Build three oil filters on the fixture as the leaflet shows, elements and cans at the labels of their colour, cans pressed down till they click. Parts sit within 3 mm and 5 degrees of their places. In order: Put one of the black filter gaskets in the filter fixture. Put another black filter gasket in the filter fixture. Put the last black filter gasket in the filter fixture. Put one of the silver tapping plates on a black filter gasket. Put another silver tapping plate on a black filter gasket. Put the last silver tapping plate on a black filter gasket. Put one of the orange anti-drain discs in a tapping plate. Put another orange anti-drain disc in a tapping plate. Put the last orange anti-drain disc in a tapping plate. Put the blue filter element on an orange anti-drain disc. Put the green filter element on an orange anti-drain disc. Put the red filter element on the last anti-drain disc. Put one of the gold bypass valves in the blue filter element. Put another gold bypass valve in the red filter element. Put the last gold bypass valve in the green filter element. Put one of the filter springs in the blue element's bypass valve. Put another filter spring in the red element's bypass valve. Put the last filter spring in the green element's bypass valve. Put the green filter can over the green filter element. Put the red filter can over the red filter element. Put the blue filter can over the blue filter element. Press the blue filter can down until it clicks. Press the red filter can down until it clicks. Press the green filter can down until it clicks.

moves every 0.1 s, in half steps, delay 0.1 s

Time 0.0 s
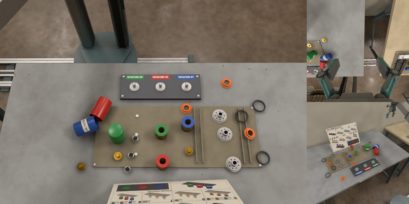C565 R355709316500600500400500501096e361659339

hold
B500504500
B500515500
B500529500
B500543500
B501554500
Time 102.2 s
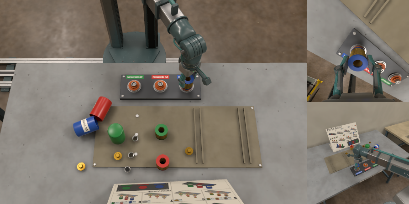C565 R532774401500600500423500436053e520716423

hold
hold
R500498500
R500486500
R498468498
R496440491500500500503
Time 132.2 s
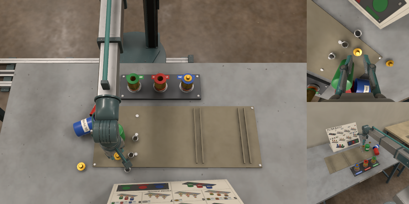C565 R462776327500600500423500436030e463718352

hold
R500502500
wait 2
R500512500
R502524500
R502536500
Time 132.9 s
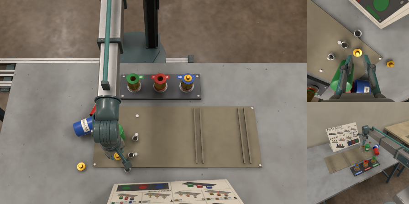C565 R462777327500600499423500436030e463719352

R502538500
R500532500
R500522500
R500514500
R500508500
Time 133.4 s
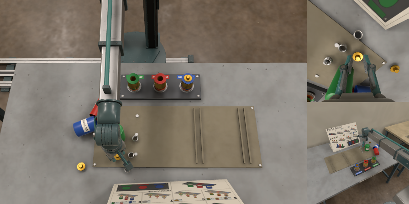C565 R463784327500600499423500436030e463725352

hold
R500502500
R500502500502500500481
hold
hold
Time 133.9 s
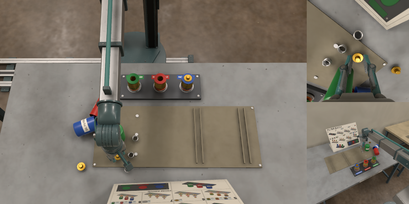C565 R463785327500600500423500436030e463726352

hold
hold
hold
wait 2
R500484500
R500464500
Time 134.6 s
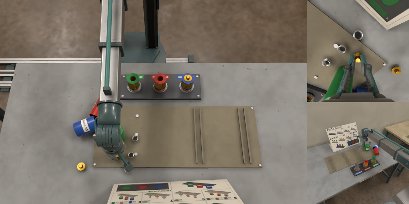C565 R463785327500600500423500436015e463726352

R503432503
R506408508
R516388520
R529384533
R545394553
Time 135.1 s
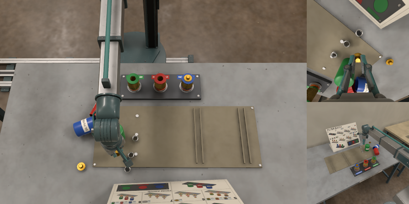C565 R464771328500600500423500436015e464714353

R560414571
R572442588
R576466599
R578484608
R575494611
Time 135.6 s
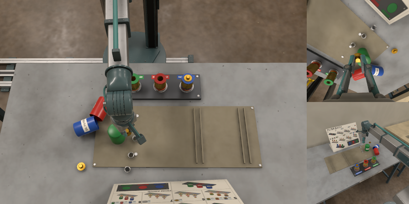C565 R476754343499600500423500436015e475699368

R572498615
R570500616
R565500619
R561502620
R556502623
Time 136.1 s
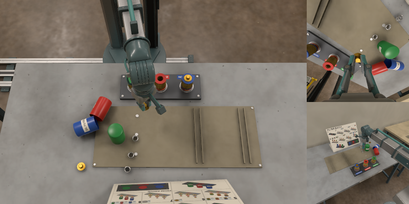C565 R491753367499600500423499436015e487698392

R550504624
R546512623
R539522617
R528536593
R518544564
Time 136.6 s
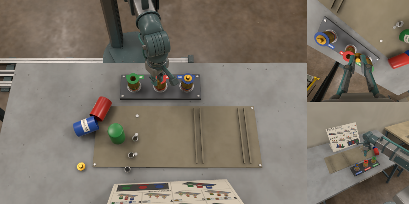C565 R502755393499600500423499436015e496700417

R509542531
R504532511
R502518502
R500510500
R500506500
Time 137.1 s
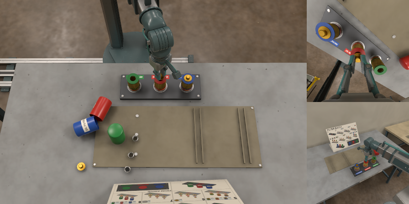C565 R505763401500600500423500436015e497706425

hold
hold
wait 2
R500502502498500500500
R498506502
R498510502
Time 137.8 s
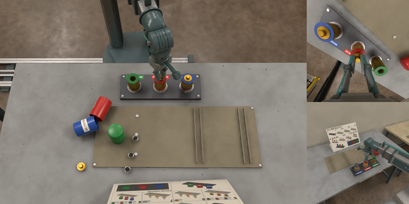C565 R505764401500600500423500436015e497707425

R498512500498500498500
R500514500
R500514500
hold
hold
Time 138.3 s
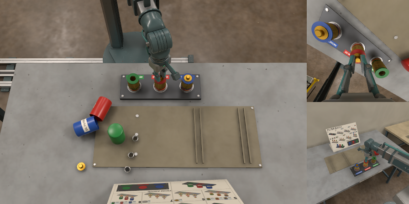C565 R504766401501600499423500436015e496709426

hold
R500502500500500500512
hold
hold
hold
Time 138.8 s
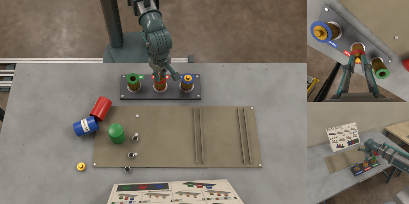C565 R504767401501600499423500436021e496710426

hold
hold
R500492500
R500476500
R489456487500500502503
R471442467500500502503
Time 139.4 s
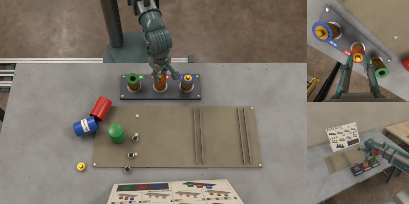C565 R504764401501600499423500436027e496709426

R448446441500500502503
R428464420
R415484405
R408500399
R406510397
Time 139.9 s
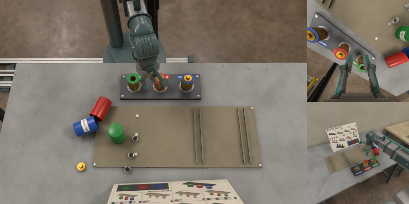C565 R492756387500600499423499436030e488701414

R406514399
R406514399
R406512397500500502500
R408512397
R408512397
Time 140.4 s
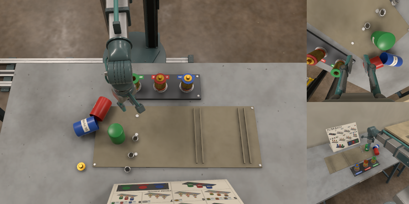C565 R472759366500600499423500436030e472703393

R408512399
R406512399
R406514399500500502500
R408514397
R408516397
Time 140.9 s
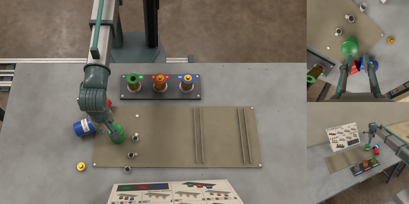C565 R452761344500600499423499436030e455705372

R408516397
R409526402500500502500
R412540406
R427554422
R449564445
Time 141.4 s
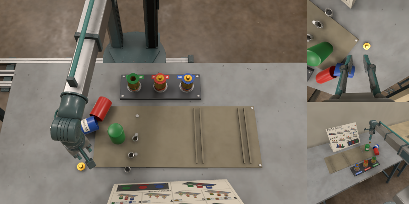C565 R433767323499600500423499436030e439709350

R472560469
R489546487
R497530497
R500516500
R500508500
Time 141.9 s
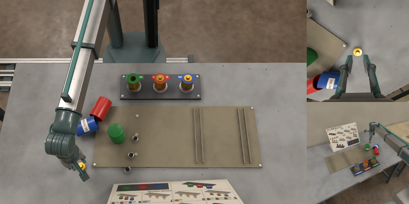C565 R428777318499600499423499436030e433719343

R500504500
hold
hold
hold
R500512500
R498524502500500498500
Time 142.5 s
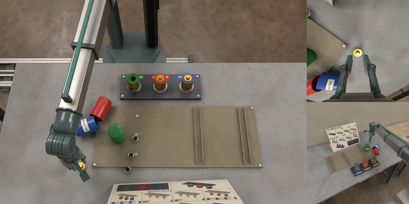C565 R428778318498600499423498436030e433720343

R498536502
R498540500
R500534500500500498500
R500524498
R500514500
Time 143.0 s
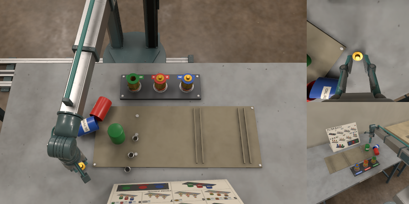C565 R428785318500600500423499436030e432726343

R500508500
hold
R502502500500500500481
hold
hold
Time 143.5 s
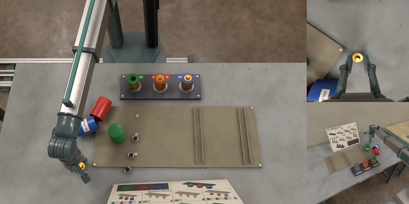C565 R428787318500600500423500436030e432727342

R500500500
hold
hold
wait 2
R500484500
R502464502
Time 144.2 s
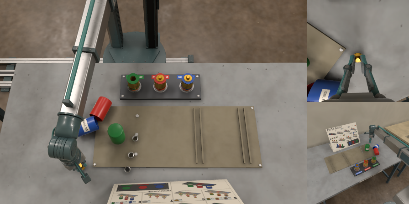C565 R428787318500600500423500436014e432727342

R506434512
R513410523
R528404549
R543412573
R556434597
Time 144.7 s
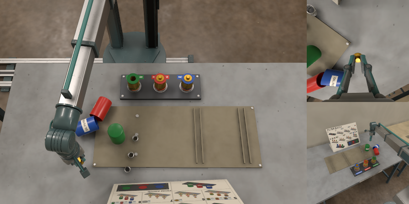C565 R430773321500600499423500436014e434715346

R564452609
R568468616
R570478618
R568480618
R570482618
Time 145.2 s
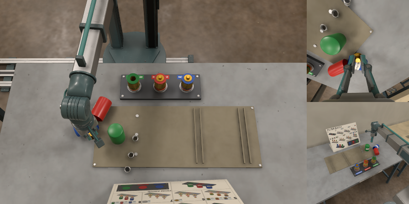C565 R443763343500600499423499436014e446706369

R568482618
R570484618
R568482618
R570482618
R570482618
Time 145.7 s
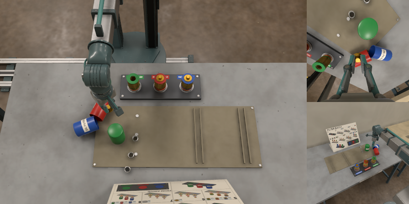C565 R457759368500600499423499436014e458703394

R570486618
R568492618
R565502613
R553518592
R538534566
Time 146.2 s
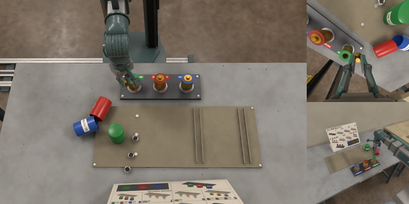C565 R472756393500600499423499436014e471701419

R521536535
R509530514
R503518503
R500512500
R500508500
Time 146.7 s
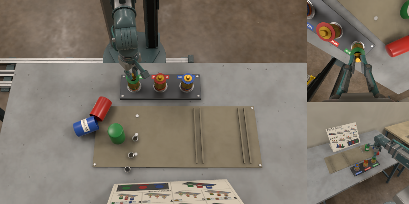C565 R477763402500600500423500436014e474706427

hold
hold
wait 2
R498500500498500498500
R498502502
R498506502
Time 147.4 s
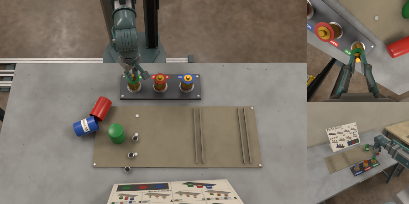C565 R477764402500600500423500436014e474707427

R500508502498500500500
R500510500
R500510500
R500510500
R500510500
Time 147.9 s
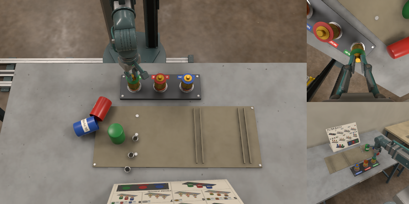C565 R477765402501600498423500436014e474708428

hold
R500504500
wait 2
R500498500
R500494500
R500490500
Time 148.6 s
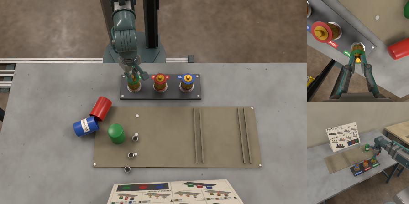C565 R477766402501600498423500436015e474709428

R500490498500500498500
R503494497501500496500
R503502497
R503506497
R500510498
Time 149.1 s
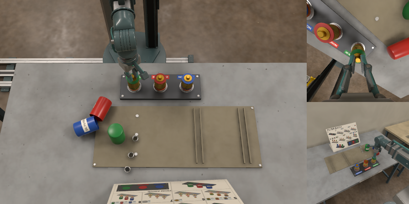C565 R477765402502600499423501436015e473708427

R500510500
R500510500
R500510500
hold
R500500500
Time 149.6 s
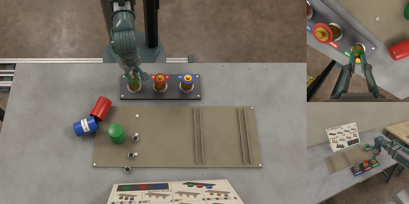C565 R477766401503600499423501436015e473709427

hold
hold
hold
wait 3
R500496500
R500492500
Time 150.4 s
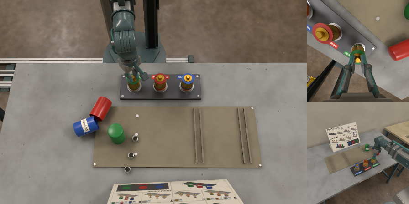C565 R477766401503600499423501436015e473709427

R500488500
R500492500498500498500
R500498502
R498506502
R498510500
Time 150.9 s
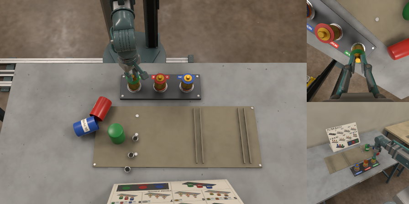C565 R477765401503600498423501436015e473708427

R500512500
R500512500
R500510500
R500500500
hold
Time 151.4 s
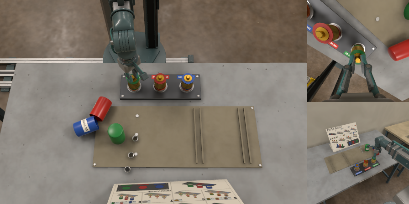C565 R477767402504600498423501436015e473710428

hold
hold
hold
hold
hold
R500502500
hold
R500504500
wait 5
R502504500
hold
R500504498
R498504498500500498500
hold
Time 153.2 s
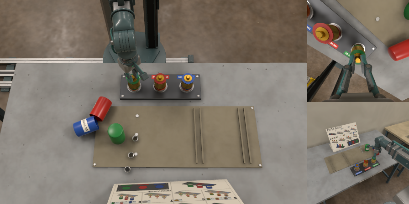C565 R477767402503600498423501436015e473710428

R498504500
hold
R498504502
R500504502
R501504504
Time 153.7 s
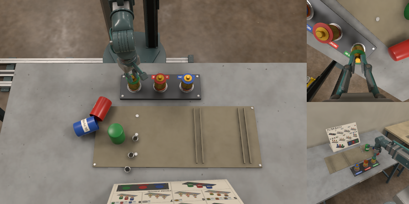C565 R477767402504600498423502436015e472710428

hold
R502504502
R504504501
R504504499
hold
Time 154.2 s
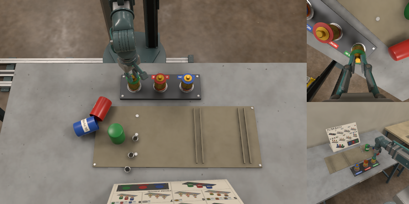C565 R477767402504600498423502436015e472710428

R503504497
R503504497
R503504495
R501504494
R499504494
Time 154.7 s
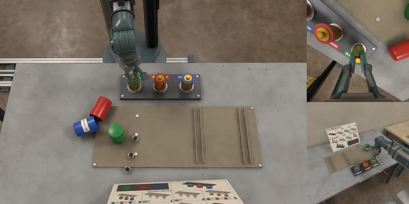C565 R477767401504600498423502436015e473710427

R497504495
R495504497
hold
R494504499
R494504501
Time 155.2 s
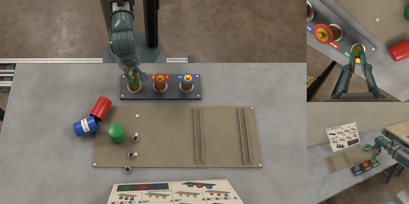C565 R477767401505600498423502436015e472710427

hold
R495504503
R497504503
R497506505
R499504506
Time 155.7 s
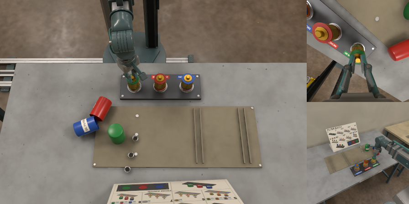C565 R476767401505600498423502436015e472710427

R501504504
R503504505
hold
R505504503
R505504503
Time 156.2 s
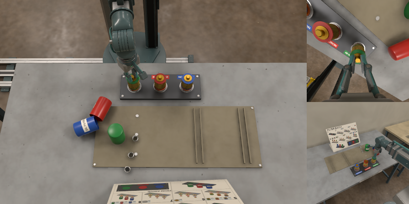C565 R477767402504600498423502436015e472710428

R505504503
R506504501
R504504499
R504504499
R505504497
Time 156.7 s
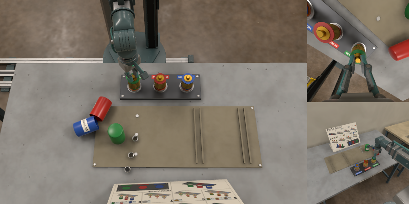C565 R477767402504600498423501436015e473710428

hold
R505504497
R505504495
R503504495
hold
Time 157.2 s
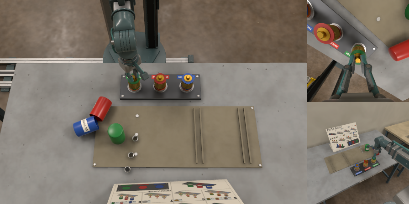C565 R478767402504600498423502436015e473710428

R501504494
R502504492
hold
R499504494
R497504493
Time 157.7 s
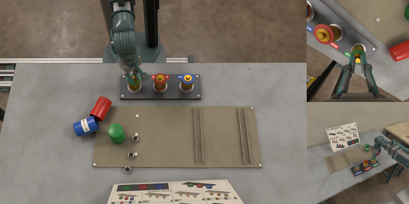C565 R478767401504600499423502436015e473710427

hold
R495504495
hold
R495504495
R495504497
